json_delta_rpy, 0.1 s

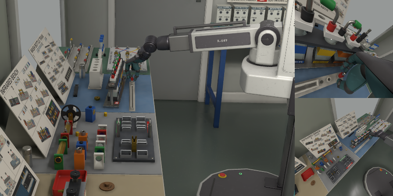R 703 -28 37, -1 0 -100, 88 -47 0, 27, tips 15 27 122, 24 69 123, 7 69 123, -9 31 78, -18 32 70. Base. Camera 61 2127 849, 23 -90 -38, -96 -26 3

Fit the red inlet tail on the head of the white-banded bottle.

{"arm": {"grip": 0.28, "thumb": {"thumb_x": -0.1, "thumb_y": 2.8, "thumb_z": 0.0}, "index": {"index_x": 0.0, "index_y": -1.5, "index_z": -0.5}, "middle": {"middle_x": 0.0, "middle_y": -1.5, "middle_z": 0.0}}}
